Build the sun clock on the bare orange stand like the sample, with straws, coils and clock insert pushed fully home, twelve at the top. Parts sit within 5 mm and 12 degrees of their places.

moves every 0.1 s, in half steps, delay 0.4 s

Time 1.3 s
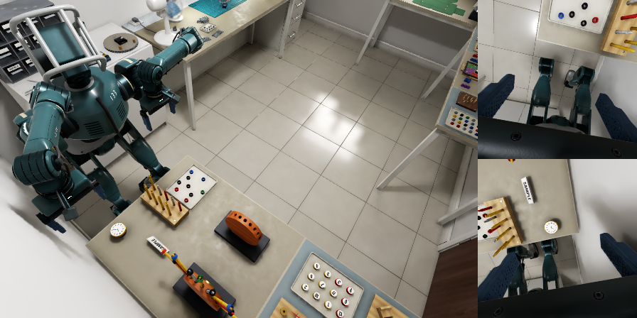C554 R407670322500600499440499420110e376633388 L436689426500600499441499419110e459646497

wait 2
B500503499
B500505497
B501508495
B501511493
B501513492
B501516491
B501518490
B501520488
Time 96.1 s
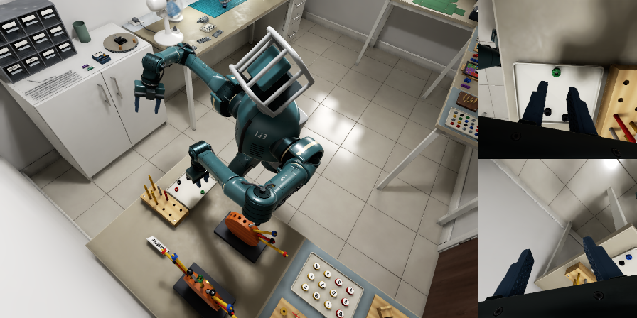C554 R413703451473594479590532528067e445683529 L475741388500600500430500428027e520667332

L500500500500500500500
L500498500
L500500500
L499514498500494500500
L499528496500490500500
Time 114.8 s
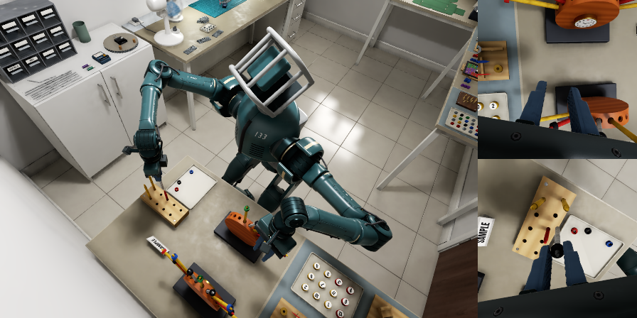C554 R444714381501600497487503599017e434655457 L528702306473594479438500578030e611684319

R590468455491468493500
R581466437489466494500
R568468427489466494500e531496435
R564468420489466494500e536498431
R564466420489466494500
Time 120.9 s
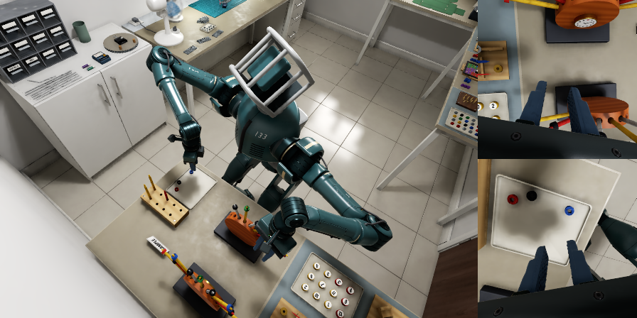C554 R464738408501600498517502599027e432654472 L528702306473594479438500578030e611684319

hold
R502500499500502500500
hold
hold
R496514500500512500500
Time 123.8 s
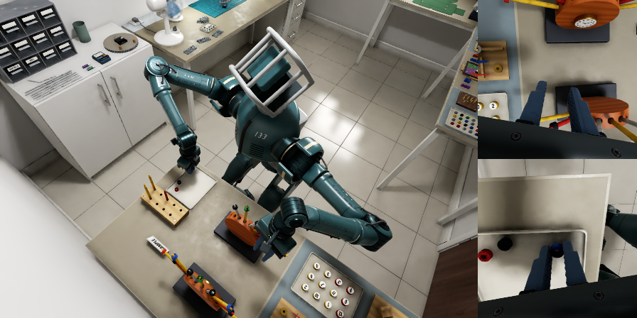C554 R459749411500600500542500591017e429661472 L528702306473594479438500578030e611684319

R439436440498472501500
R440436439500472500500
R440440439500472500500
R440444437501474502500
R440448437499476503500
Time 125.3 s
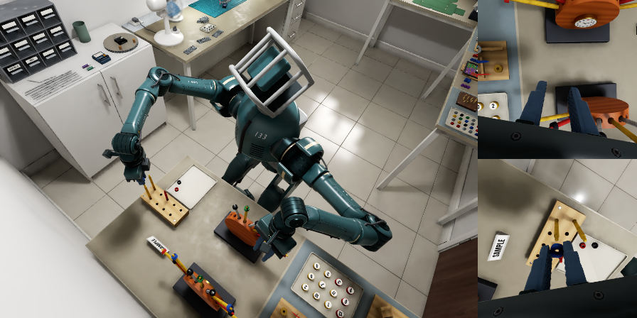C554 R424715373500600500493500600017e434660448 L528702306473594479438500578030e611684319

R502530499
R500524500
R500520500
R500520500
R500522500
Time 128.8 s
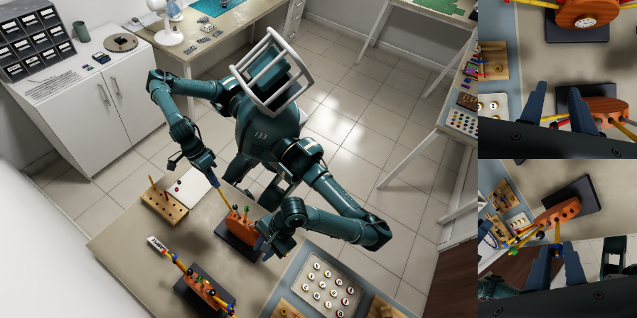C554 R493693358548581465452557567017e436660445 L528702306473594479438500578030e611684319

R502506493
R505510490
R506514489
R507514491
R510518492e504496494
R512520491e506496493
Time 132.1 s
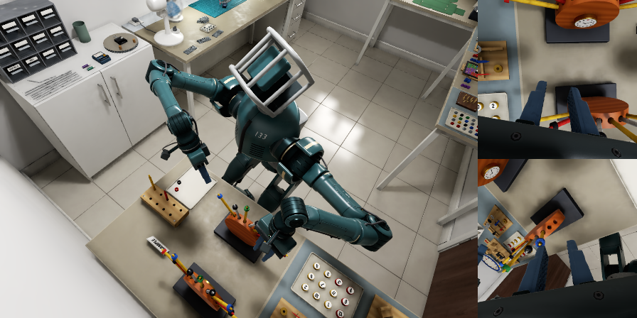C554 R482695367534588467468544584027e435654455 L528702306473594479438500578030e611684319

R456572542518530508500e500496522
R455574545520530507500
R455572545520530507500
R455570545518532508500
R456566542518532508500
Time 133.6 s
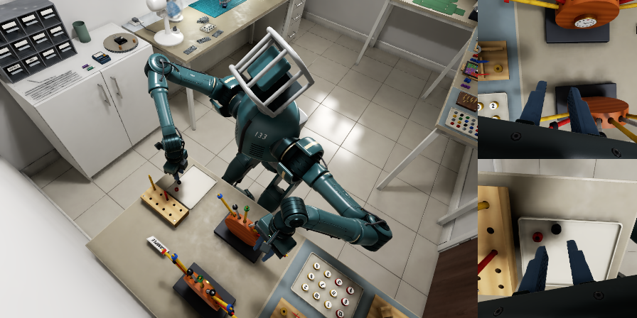C554 R450747398500600500536500593027e431658463 L528702306473594479438500578030e611684319

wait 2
R494514502500516500493
R490528502500532500500e489524500
R490528502500538500500e487526501
R494520500500534500500
R498516501498522501500
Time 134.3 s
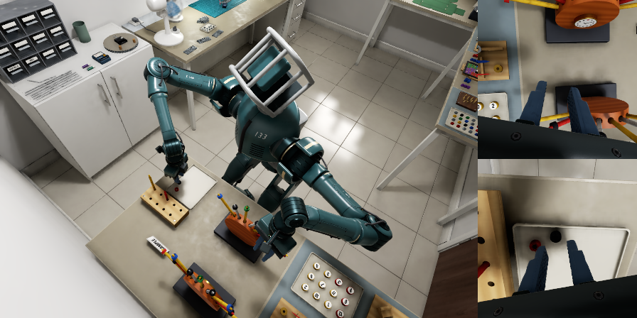C554 R450750398500600500537500593026e430660462 L528702306473594479438500578030e611684319

R500516500
R500516500
R500516500500498500497
R500512500500500500497
R500506500e496512501
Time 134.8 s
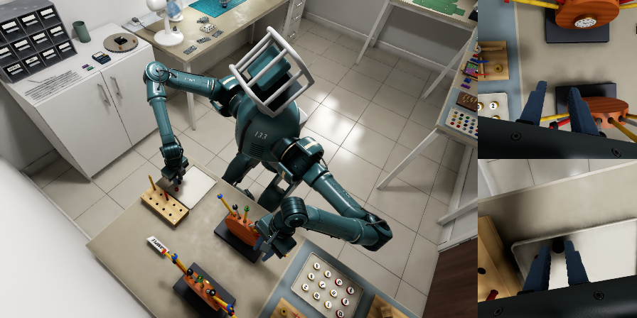C554 R448756399500600500561500579020e429664462 L528702306473594479438500578030e611684319

Re496512501
hold
hold
R500502500500498500493
hold
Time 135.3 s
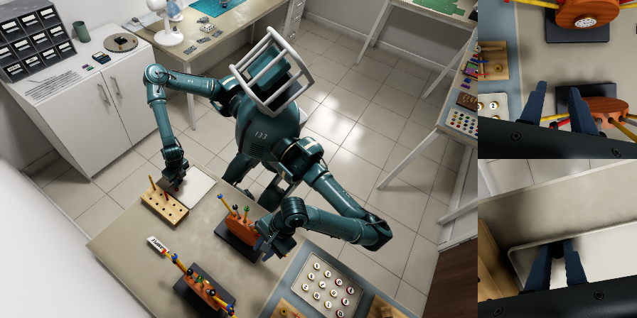C554 R448759398500600500561500579018e428666461 L528702306473594479438500578030e611684319

hold
hold
R500476500
R499448498
R496424489500498500500
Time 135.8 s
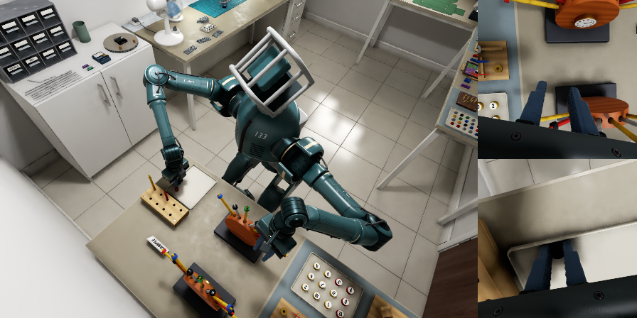C554 R448759398500600500561500580017e428666461 L528702306473594479438500578030e611684319

R493416477502494499500
R488418457502486499500
R485424444500480500500
R481432434500478500500
R480436431500478500500e519486450
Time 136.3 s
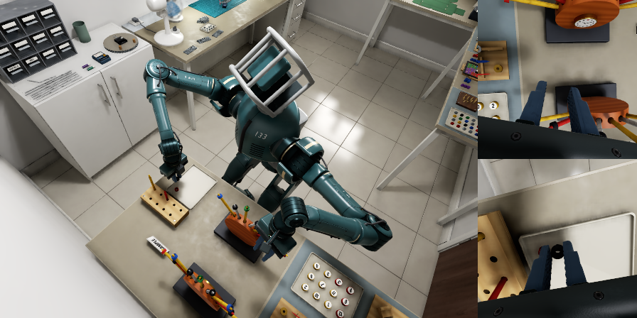C554 R447745396500600500559500581017e429661464 L528702306473594479438500578030e611684319

R479448435500482500500
R479460444498486501500
R482484460498490501500
R488504475501494502500
R496510489
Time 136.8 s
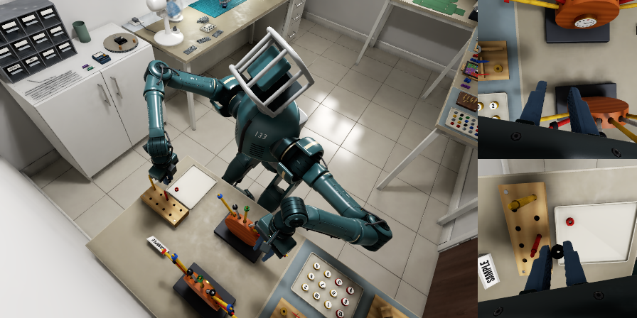C554 R442726378500600500542500591017e434657453 L528702306473594479438500578030e611684319

R499504496
hold
hold
R500514500
R501526502
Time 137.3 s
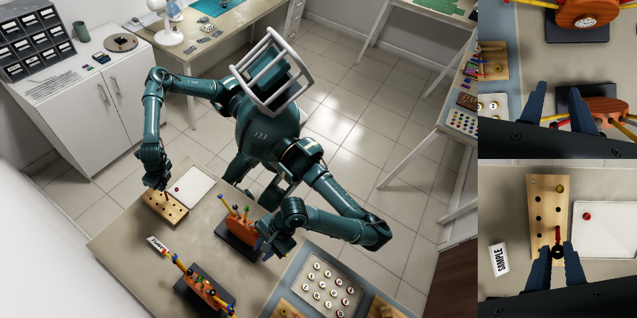C554 R440726373500600500538500592017e435659447 L528702306473594479438500578030e611684319

R501530502
R500524500
R500520500
R500518500
R500522500
R500526500
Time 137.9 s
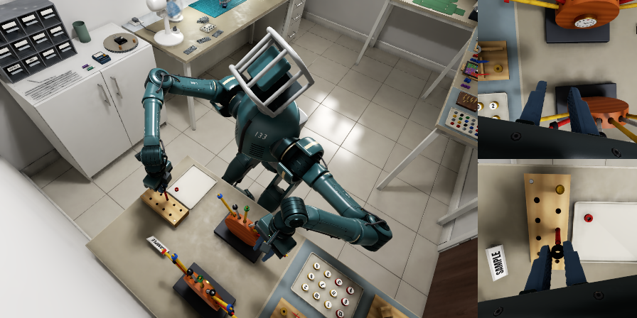C554 R440730373500600500539500592017e434661447 L528702306473594479438500578030e611684319

R498526501
R498520501
R501514502
hold
hold
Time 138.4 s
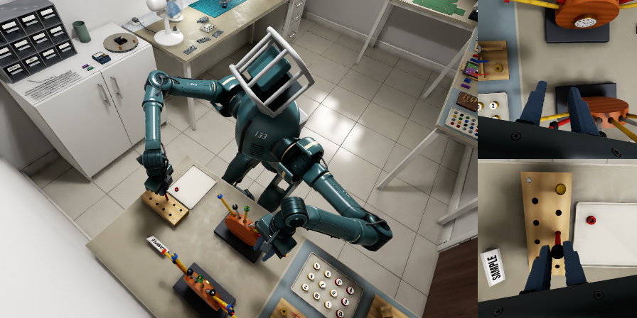C554 R440735373500600500539500592017e433663446 L528702306473594479438500578030e611684319

hold
R499484503
R501450502499498498500e509474507
R506414498497496497500
R514406497494494496500
R527430492486488492500
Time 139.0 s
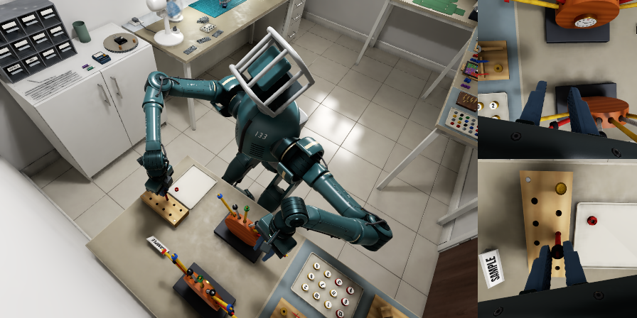C554 R440736373500600500538500592017e433663447 L528702306473594479438500578030e611684319

R540462487478480487500
R548484486473476485500
R550490485473476485500
R550492485475476484500
R550494485475476484500
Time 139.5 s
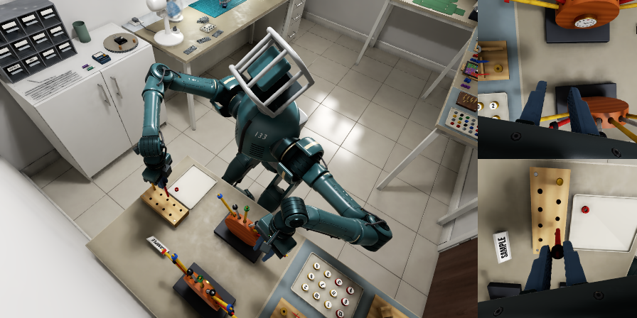C554 R444717372505600493532506595017e434657452 L528702306473594479438500578030e611684319

R551494487473476485500
R551492487472476483500e484524521
R551492487472476483500
R551492487475476484500
R549492488475476484500
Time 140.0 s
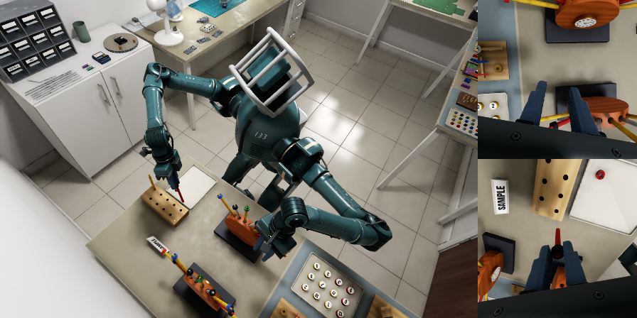C554 R459714368524592470511528595017e430663458 L528702306473594479438500578030e611684319

R549490488473478485500
R550490490473478485500
R551490489473476485500
R553490488475474484500
R553494488475476484500
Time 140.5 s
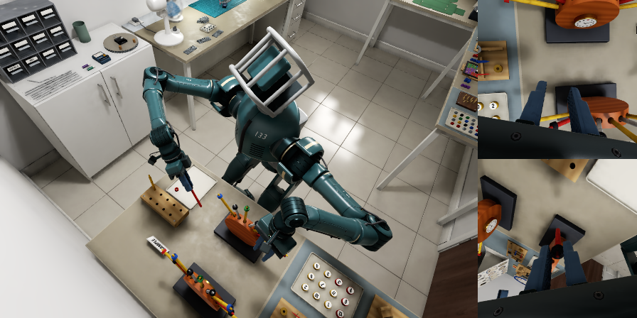C554 R472712365545578456497550586017e426671461 L528702306473594479438500578030e611684319

R547506484481484490500
R539514483489492494500
R521510488
R507506495
hold
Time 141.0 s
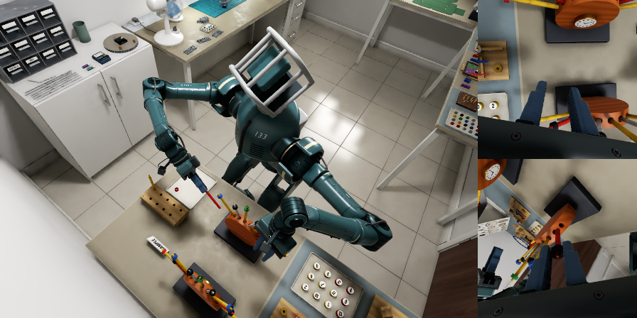C554 R486710362564560452489569572017e424683458 L528702306473594479438500578030e611684319

hold
R502504495
R505510492
R509512490
R512512491
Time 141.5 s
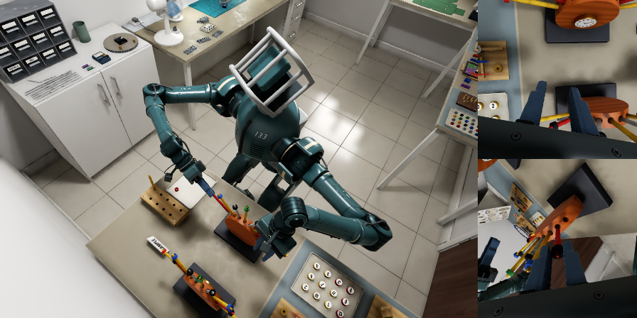C554 R489712360565559451489570570017e425685456 L528702306473594479438500578030e611684319

R514514491
R515516488e506494483
R518516485e505498481
R518516487e507502478
R515514488
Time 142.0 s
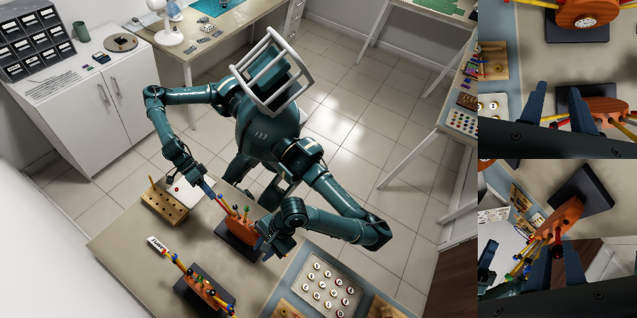C554 R491715358565559451489570570017e425686453 L528702306473594479438500578030e611684319

R512512491
R510506492
R507504495
R505506496
hold
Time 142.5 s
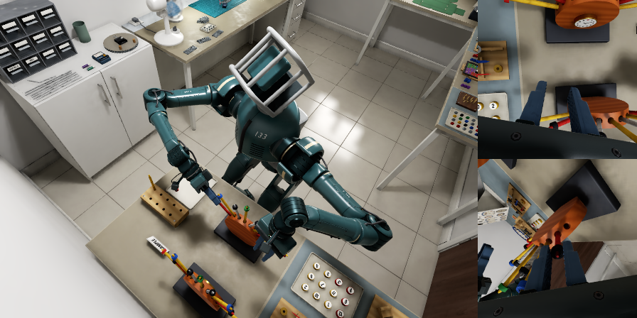C554 R496718354565559452489570570017e427686449 L528702306473594479438500578030e611684319

hold
hold
R506504498500498500517
hold
R501500497
R494496502
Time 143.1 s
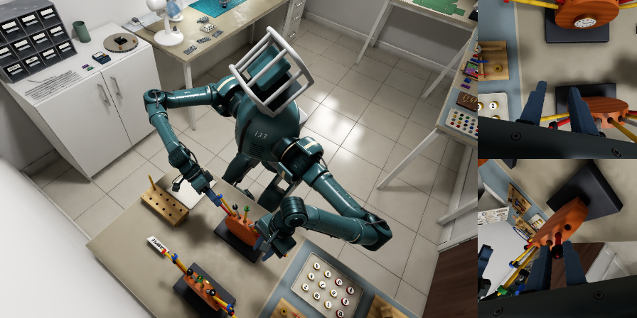C554 R496718354565558451489570570017e427686449 L528702307473594479438500578030e611684319

R486488509
R479482517501500502500
R461476532504500505500
R446476544506498510495
R441498548512494519500
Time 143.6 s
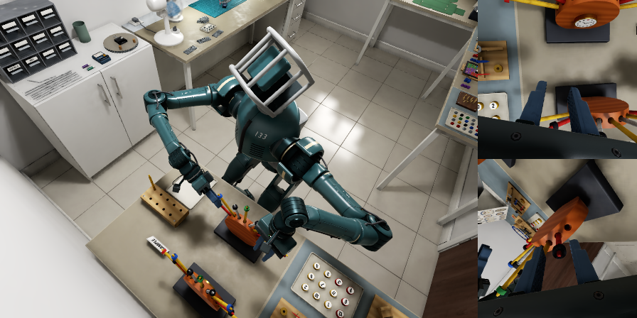C554 R495717355565558452489570570034e427686449 L528702306473594479438500578030e611684319

R442524546516492526500e499468526
R446538542518490531500e502468516
R447538542518490531500
R446540542519490533500
R447538542518492531497
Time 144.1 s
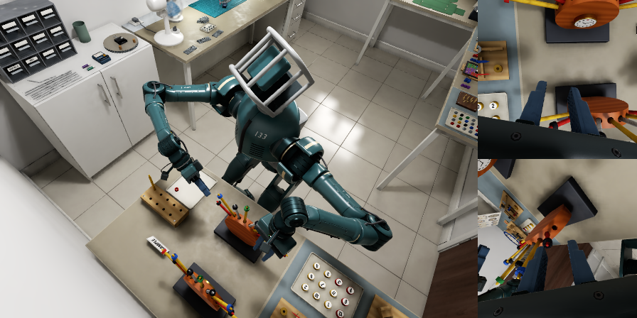C554 R480718366556572460475561575029e424681459 L528702306473594479438500578030e611684319

R446538542518492531500
R446538542519490533497
R447538542519490533500e505476502
R446536542519490533500e506476500
R445536540518492531500e504482500
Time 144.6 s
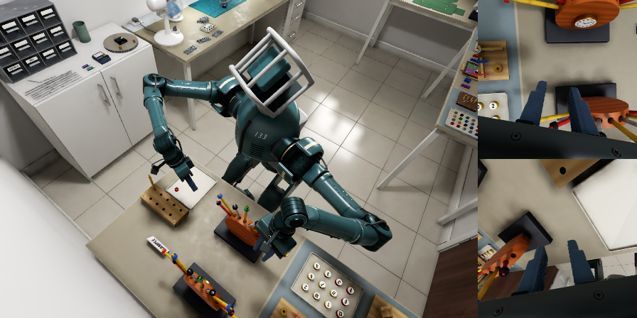C554 R466728377535591478454537580029e425675461 L528702306473594479438500578030e611684319

R447538540518492531500
R455548534516492526500
R463558527512494521500
R480558514507496512500
R495546504
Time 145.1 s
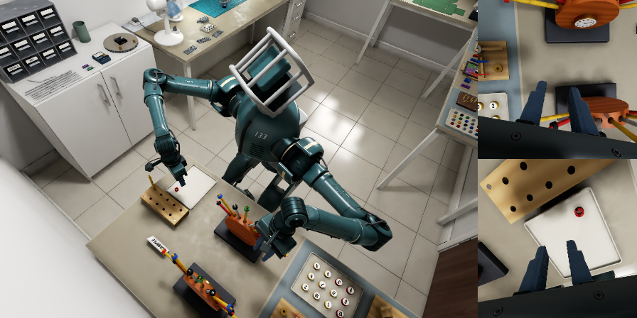C554 R453737387510599494441511580026e426671462 L528702306473594479438500578030e611684319

R500528500
hold
hold
hold
R499514496
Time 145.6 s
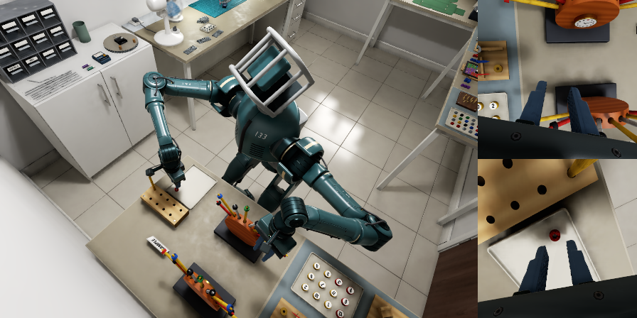C554 R448750391500600500437500578026e425675460 L528702306473594479438500578030e611684319

R497528493
R498536494
R499532496
R499526498e501506491
R501518497
R500510500
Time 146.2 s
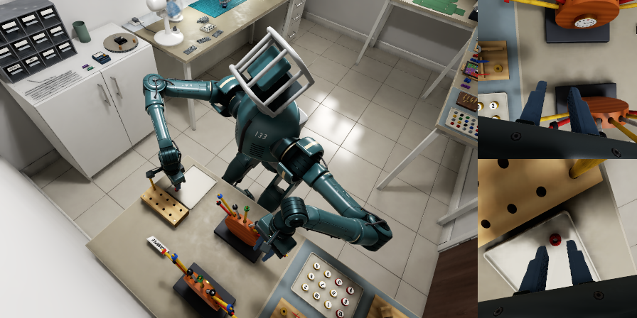C554 R447755390500600500438500578026e425677458 L528702306473594479438500578030e611684319

R500506500
hold
hold
R500500500500500500487
hold
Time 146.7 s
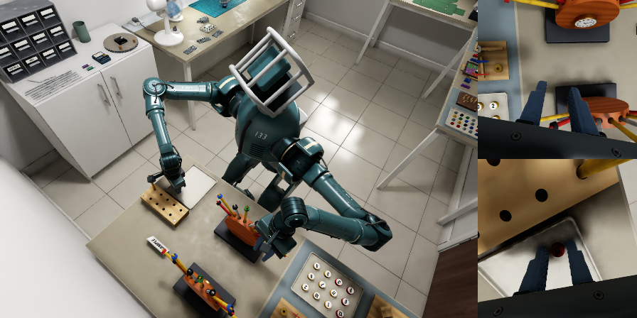C554 R447759389500600500438500578026e425679457 L528702306473594479438500578030e611684319

hold
hold
hold
R500500500500500500494
hold
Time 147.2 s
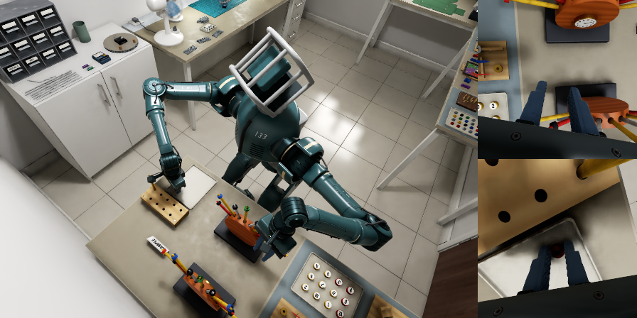C554 R447759389500600500438500578017e425679457 L528702306473594479438500578030e611684319

hold
R500470500
R496436500
R484410498
R472404494
R462398491
R458400490e512460508
R455398489e514458503
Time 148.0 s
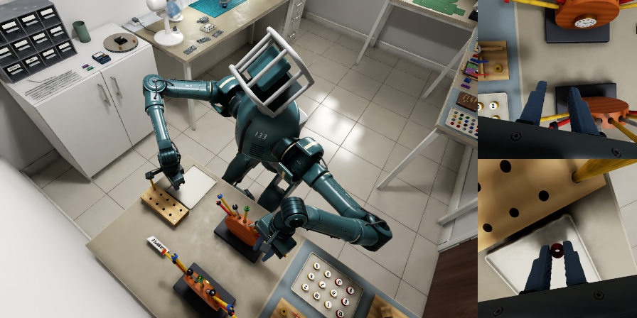C554 R445745389500600500438500578017e426674459 L528702306473594479438500578030e611684319

R458402490
R453412490
R451436489
R458478490
R472512494
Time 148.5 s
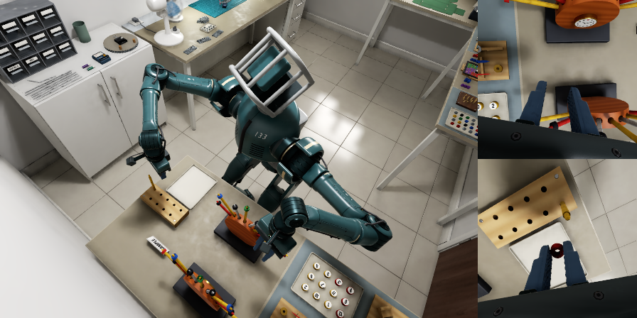C554 R435721386500600500438500578017e429664462 L528702306473594479438500578030e611684319

R483520496
hold
hold
hold
R501514502
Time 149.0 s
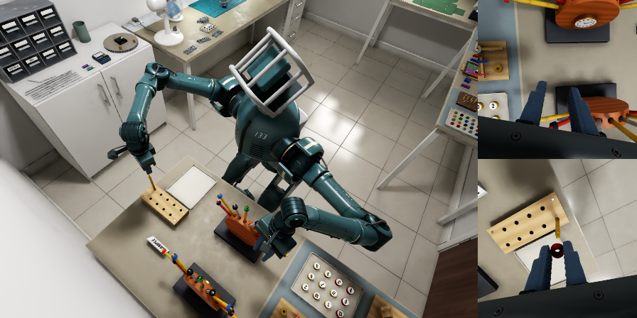C554 R426715384500600500438500578017e429663459 L528702306473594479438500578030e611684319

R503526501
R503530501
R500524500
R498520501
R500518500
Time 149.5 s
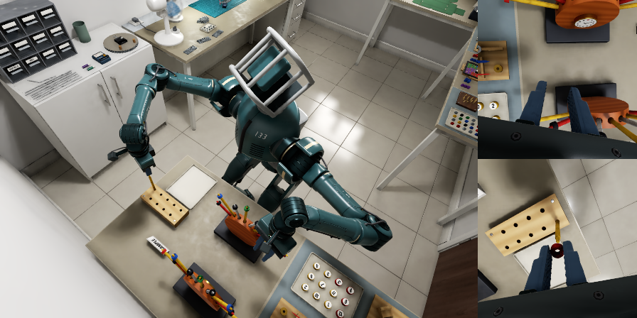C554 R426718384500600500438500578017e429665460 L528702306473594479438500578030e611684319

R500522500
R500524500
R501526502e498504501
R500522500
R500514500
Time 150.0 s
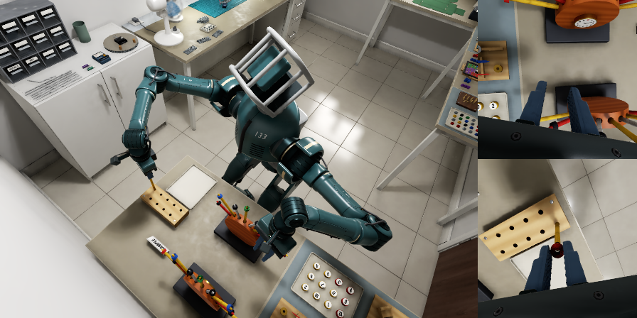C554 R426723384500600500438500578017e428667460 L528702306473594479438500578030e611684319

hold
hold
R500482500
R500450500
R504418499497500497500
R512410498495498493500
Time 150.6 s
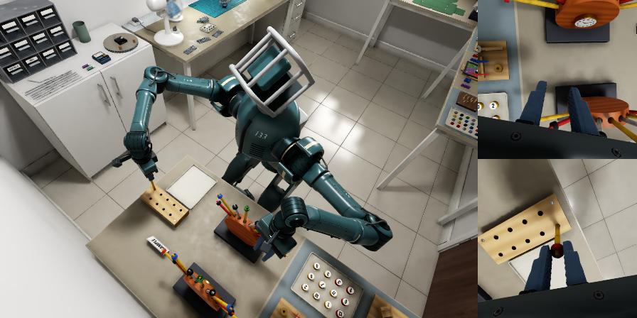C554 R426726384499600500438500578017e428667460 L528702306473594479438500578030e611684319

R525440493486496486500
R538478488480494480500
R544506487475494475500e487520533
R548514486475494473500
R548516486475494473500
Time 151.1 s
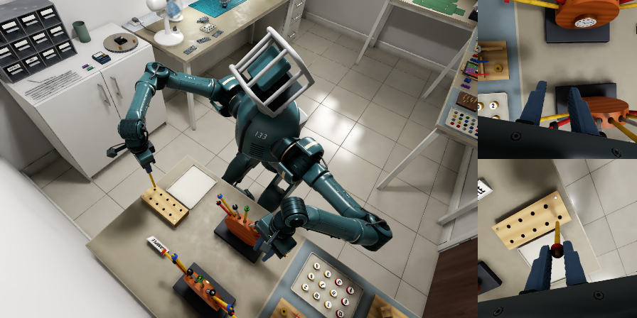C554 R429709383505600495437507577017e429662461 L528702306473594479438500578030e611684319

R547516488475492473500
R549516488473492474500
R548514486473494474500
R546514487475494473500
R546512487475492473500
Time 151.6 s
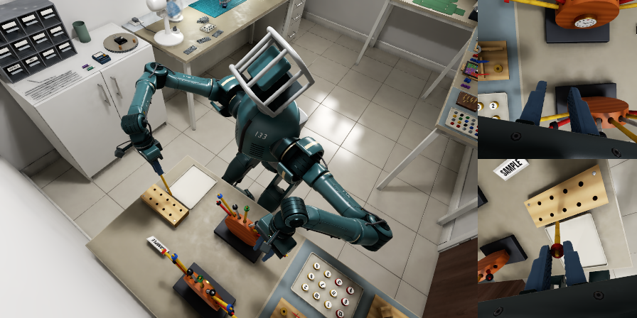C554 R442712380531591472438542567017e425670469 L528702306473594479438500578030e611684319

R547512488475492473500
R547512488475494473500
R545512489475494473500e496546519
R545510489473492474500e498544518
R545510489473492474500e500552511 Le497502499
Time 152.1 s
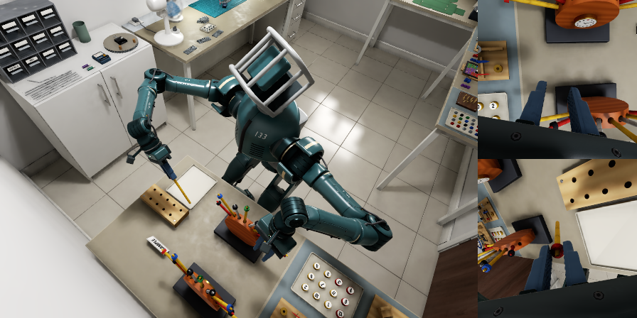C554 R454715377552574457447567552017e422683475 L528702306473594479438500578030e611684319

R547510488475494473500
R547510488475494473500
R549512488476494477500
R545512483483496483500
R537512479492498490500
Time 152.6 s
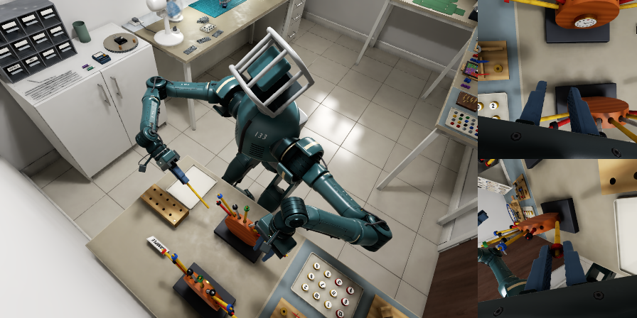C554 R466718374569548446464588531017e422696479 L528702306473594479438500578030e611684319

R520508486
hold
R500500500500500500500
hold
hold
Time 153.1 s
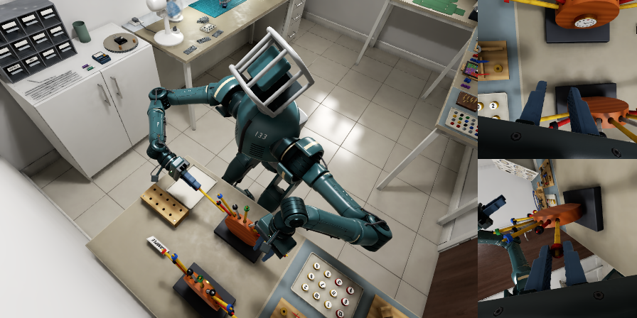C554 R476721370576531443475595519017e423706476 L528702306473594479438500578030e611684319

R506504498
R510506494
R514506491
R513506489
R517508487
R518508487
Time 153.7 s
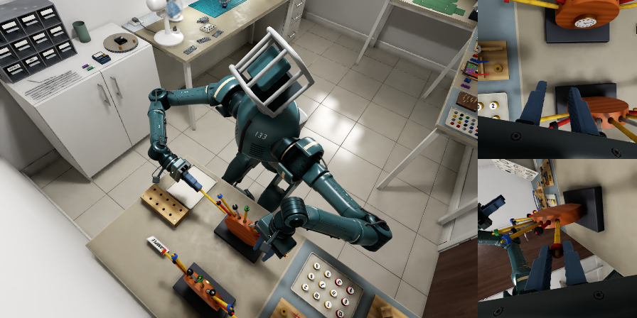C554 R477721369576531443475595519017e423707475 L528702306473594479438500578030e611684319

R521508483
R521508483e500496478
R518508487
R514506491
R510504492
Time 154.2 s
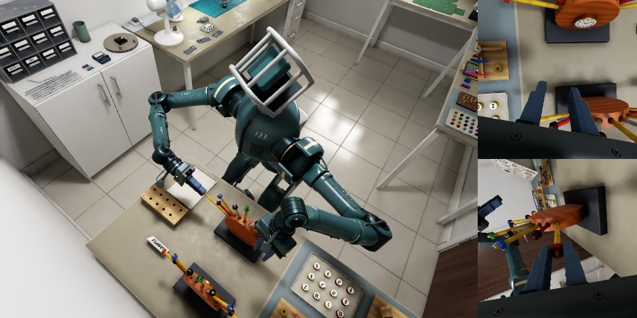C554 R482723366576531443475595519017e423708471 L528702306473594479438500578030e611684319

R506502493
hold
hold
R504502499500500500517
hold
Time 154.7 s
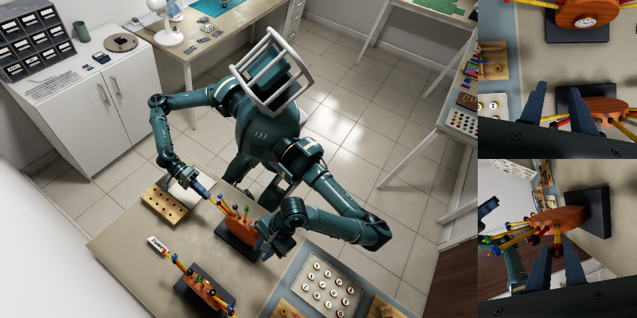C554 R485725363576531443475595519017e424707467 L528702307473594479438500578030e610684319

R500500500
R495496504
R487494511
R477490519
R459484533501500502500
R450478547501500504500
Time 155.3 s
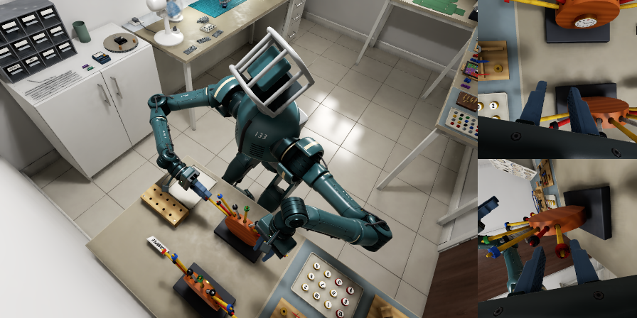C554 R485725363576531443475595519034e424708468 L528702306473594479438500578030e611684319

R454472565508500510500
R472472577513498517500e498444567
R494470575517498523500
R512470566520500524500
R515472556517500523500
